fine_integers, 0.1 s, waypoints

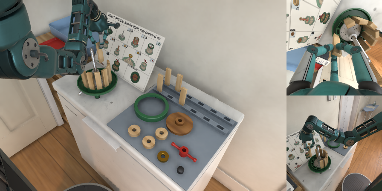R 469 425 212, -1 9 -100, -97 -26 -1, 9, tips 0 -11 151, 12 7 152, -12 7 152. Base. Camera 88 -459 789, 42 57 -71, 81 -59 1
46867,42467,21188,-24412,18706,1024,923,0,-1123,15115,1193,689,15187,-1190,687,15175,0,0,0

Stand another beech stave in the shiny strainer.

40620,45779,19188,-26145,16477,1112,0,0,-653,14834,194,-111,14587,-197,-9,14585,1,0,11
